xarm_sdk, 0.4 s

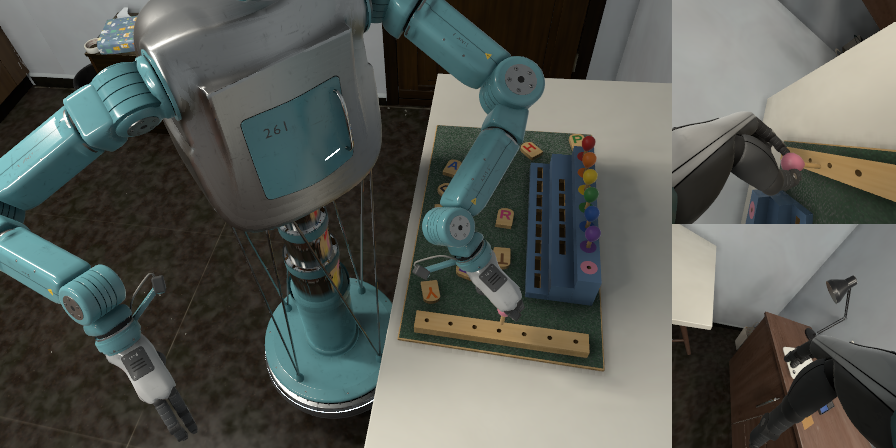R 367 -406 237, 0 0 -100, 100 0 0, 96, tips 15 -12 123, 21 106 124, 4 106 125. L 499 177 125, -3 34 -94, -100 -9 0, 11, tips 15 -28 124, 16 -66 125, 6 -43 67. Camera 861 -284 1086, -58 25 -77, 52 84 -12
right.set_servo_cartesian([366.6, -406.1, 236.8, -180.0, 0.0, 90.1])
right.set_gripper_position(850)
right.move_thumb(15.0, -12.0, 123.1)
right.move_index(21.2, 105.6, 124.3)
right.move_middle(4.0, 106.3, 125.3)
left.set_servo_cartesian([499.0, 177.2, 125.3, -179.9, 19.9, -84.7])
left.set_gripper_position(102)
left.move_thumb(15.5, -28.1, 123.7)
left.move_index(15.9, -65.8, 125.2)
left.move_middle(6.1, -43.4, 67.2)

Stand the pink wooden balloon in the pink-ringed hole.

right.set_servo_cartesian([366.5, -405.9, 236.8, -180.0, 0.0, 90.1])
left.set_servo_cartesian([508.1, 273.4, 171.5, -180.0, 20.0, -75.0])
left.set_gripper_position(0)
left.move_thumb(16.2, -39.5, 120.5)
left.move_index(17.3, -53.7, 121.7)
left.move_middle(6.1, -43.4, 63.7)
